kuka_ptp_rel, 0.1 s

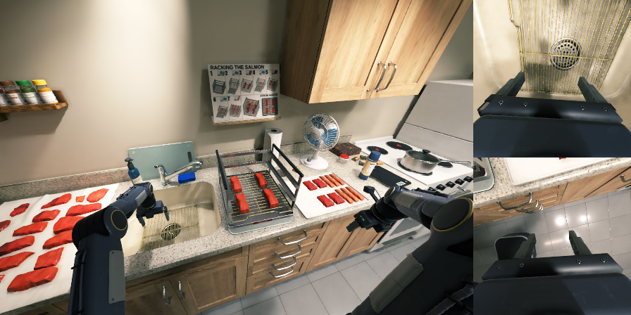R joints 38 15 -13 92 2 49 -53, 376 -551 314, 26 0 -97, 0 -100 0, 68. L joints 13 68 -3 42 -19 66 2, 651 342 149, 0 0 -100, 14 -99 0, 110. Torso joints 582. Base. Head -8 32. Camera 63 -13 887, 84 -12 -53, -14 -99 0

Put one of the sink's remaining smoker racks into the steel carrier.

L: PTP_REL {A1 0.03, A2 0.12, A3 0.01, A4 -0.24, A5 0.01, A6 0.11, A7 -0.06}
